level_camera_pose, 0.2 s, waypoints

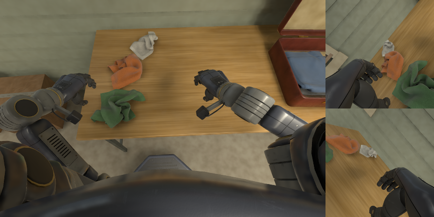R 147 491 294, 0 97 24, -37 -22 90, 49, tips 15 15 124, 21 79 126, 4 79 126, -13 80 122, -28 82 109. L -275 491 279, -1 97 24, -31 23 -92, 50, tips 15 -15 124, 21 -79 125, 4 -80 126, -13 -79 121, -27 -82 109. Base. Head -3 66. Camera 1494, 0 91 41, 100 0 0
R537623323500597524463478590049t500500500i500500500m500500500r500500500l500500500 L431623320499597524469523408050t500500500i500500500m500500500r500500500l500500500 B500500500 E500500

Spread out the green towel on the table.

Rm500499500 Lm500501500r500501500l500501500 B499507500
